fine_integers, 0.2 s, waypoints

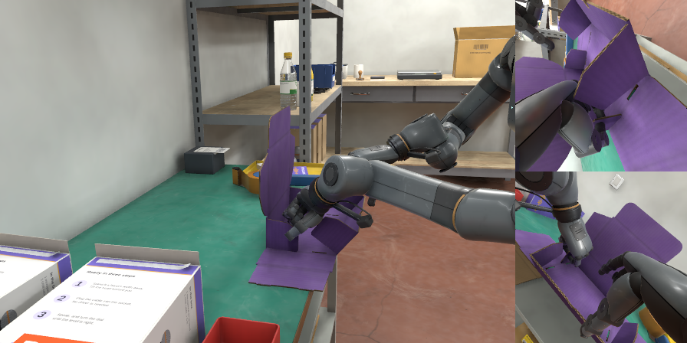R 464 22 857, 39 10 -92, 85 33 40, 61, tips 17 -6 124, 28 98 125, 6 44 75, -13 41 67. L 585 165 795, 65 17 -74, -16 98 9, 0, tips 17 -35 107, 24 -50 108, 6 -45 64, -14 -43 56. Base. Camera 365 1070 1199, 29 -92 -27, -96 -29 -3
46377,2235,85683,16134,23361,4546,6103,1668,-647,12363,2829,9842,12545,560,4371,7468,-1314,4064,6652,58453,16546,79501,-1497,24130,1819,0,1708,-3513,10691,2423,-5031,10838,560,-4496,6372,-1360,-4317,5605,0,0,0

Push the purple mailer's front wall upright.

46907,2387,82377,17035,22834,4752,6116,1738,-613,12359,2811,9861,12540,560,4373,7435,-1318,4063,6573,58554,16735,78804,-1599,24117,2202,0,2050,-5250,9877,2326,-3324,9440,560,-4505,6373,-1349,-4322,5596,3,0,-5
